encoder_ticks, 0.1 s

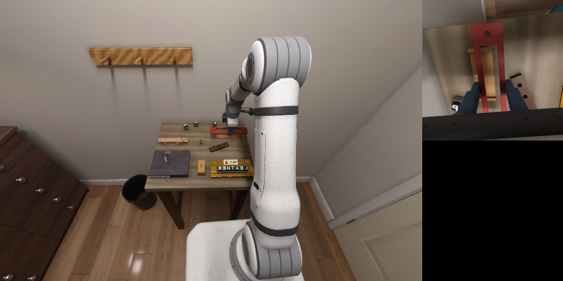R joints 0 31 106 0 35 -86, 608 3 72, 13 0 -99, -99 5 -13, 41. Torso joints 498. Camera 2 144 678, 66 -5 -75, -7 -100 0
2044,2405,3254,2047,2450,1064,41,498

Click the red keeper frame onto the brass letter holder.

2040,2309,3419,2048,2323,1068,32,498
